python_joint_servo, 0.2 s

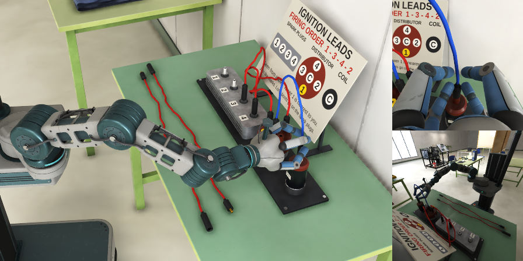R joints 58 -35 62 62 -50 -13 106, 850 -162 201, 89 43 -16, 23 -72 -66, 27, tips 0 -23 158, 23 0 158, 0 23 157, -23 0 158. Torso joints 533. Base. Camera 477 -1246 1204, 6 75 -65, 100 -8 0
arm.servo_j([1.005, -0.609, 1.077, 1.079, -0.864, -0.231, 1.857])
arm.gripper.move(0.027)
arm.move_thumb(0.000, -0.023, 0.158)
arm.move_index(0.023, 0.000, 0.158)
arm.move_middle(0.000, 0.023, 0.157)
arm.move_ring(-0.023, 0.000, 0.158)
torso.move(0.533)
base.move(0.000, 0.000, 0.000)

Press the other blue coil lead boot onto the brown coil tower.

arm.servo_j([1.096, -0.692, 1.054, 1.122, -0.874, -0.240, 1.834])
arm.gripper.move(0.036)
arm.move_thumb(0.000, -0.028, 0.157)
arm.move_index(0.028, 0.000, 0.158)
arm.move_middle(0.000, 0.027, 0.157)
arm.move_ring(-0.030, 0.000, 0.158)
